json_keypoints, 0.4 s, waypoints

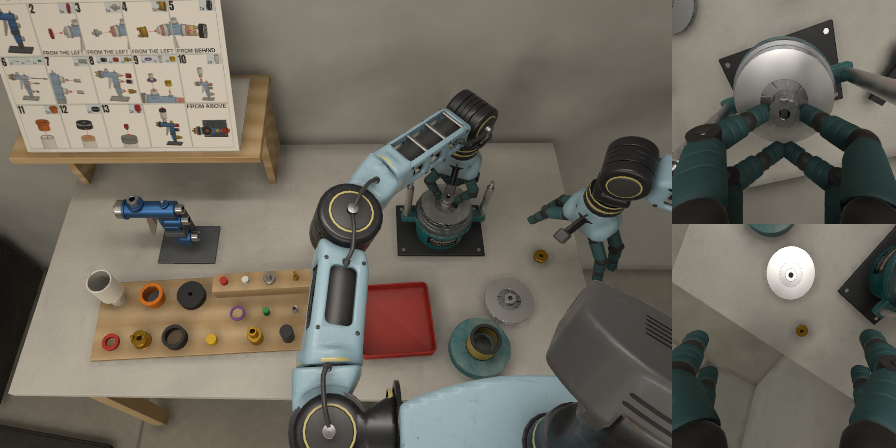R 413 -169 215, 0 0 -100, 79 61 0, 112, tips 19 -72 128, 19 72 127, -19 72 128, -19 -72 128. L 571 16 145, 0 0 -100, 31 95 0, 21, tips 19 19 131, 19 -18 131, -19 -5 126, -19 5 127. Base. Camera -10 200 1032, 49 5 -87, 2 -100 -4
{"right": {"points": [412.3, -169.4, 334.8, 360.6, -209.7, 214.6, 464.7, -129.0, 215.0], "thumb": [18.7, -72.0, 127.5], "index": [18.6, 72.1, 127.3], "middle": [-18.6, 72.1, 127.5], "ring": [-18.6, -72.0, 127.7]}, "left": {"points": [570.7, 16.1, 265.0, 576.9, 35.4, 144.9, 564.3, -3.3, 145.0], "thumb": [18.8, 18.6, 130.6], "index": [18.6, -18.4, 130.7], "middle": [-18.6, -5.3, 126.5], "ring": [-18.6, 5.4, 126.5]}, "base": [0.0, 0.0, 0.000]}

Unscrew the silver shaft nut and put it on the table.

{"right": {"points": [412.2, -169.2, 335.0, 360.6, -209.4, 214.8, 464.4, -128.9, 215.1], "thumb": [18.9, -71.8, 127.8], "index": [18.6, 71.9, 127.4], "middle": [-18.6, 71.9, 127.7], "ring": [-18.6, -72.4, 127.4]}, "left": {"points": [565.8, 22.8, 265.3, 565.5, 36.7, 145.3, 565.6, 8.7, 145.3], "thumb": [18.8, 19.7, 130.6], "index": [18.6, -19.4, 130.7], "middle": [-18.6, -6.4, 126.5], "ring": [-18.6, 6.5, 126.6]}, "base": [-0.1, 0.0, 0.000]}
